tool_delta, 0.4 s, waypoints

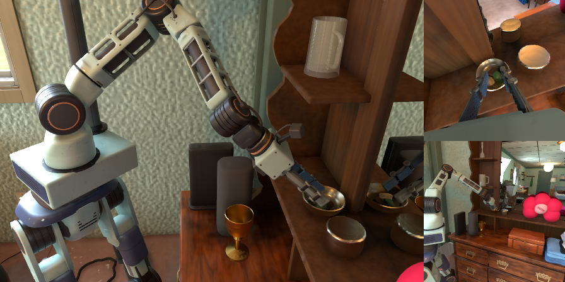R 248 481 627, 74 67 -3, -4 0 -100, 34. Camera 744, 0 48 88, 100 0 0

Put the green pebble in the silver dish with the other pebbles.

R495500442500500500522
